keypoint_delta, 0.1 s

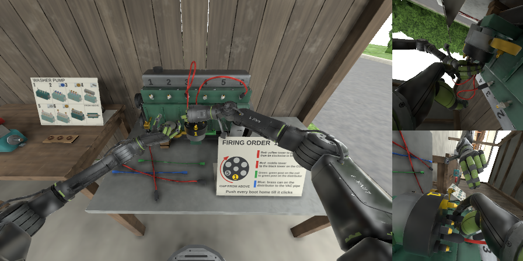R -38 385 544, -43 50 75, -90 -15 -41, 12, tips 9 32 123, 21 57 125, 9 60 125, -10 43 56, -22 42 51. L -121 345 463, 33 -48 81, -94 -19 28, 69, tips 15 -5 124, 24 -88 126, 6 -89 125, -10 -40 66, -21 -39 60. Base. Head 0 41. Camera 676, 0 66 75, 100 0 0

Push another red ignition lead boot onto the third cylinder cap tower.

R501511502490502493511505503t512536483i499483493m496482490r500500500l500500500 L500500501495500502504502499t499500500i500500500m500500500r500500500l500500500 B500500500
